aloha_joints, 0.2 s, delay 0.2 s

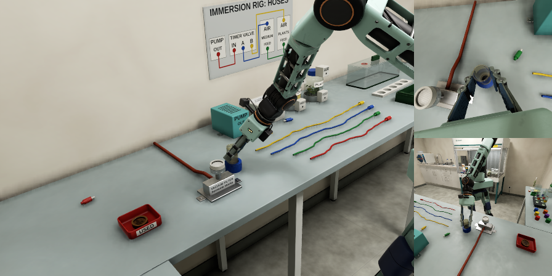R joints 3 47 -39 113 -58 -27 -109, 545 -343 64, 54 -31 -78, -51 -86 0, 37. Torso joints 396. Base. Camera 528 673 607, 9 -90 -43, -99 -5 -10
[0.058, 0.823, -0.688, 1.977, -1.010, -0.475, -1.895, 0.27, 0.396, 0.000, 0.000, 0.000]

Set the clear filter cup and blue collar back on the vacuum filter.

[0.060, 0.808, -0.686, 1.979, -1.028, -0.467, -1.885, 0.24, 0.396, 0.000, 0.000, 0.000]
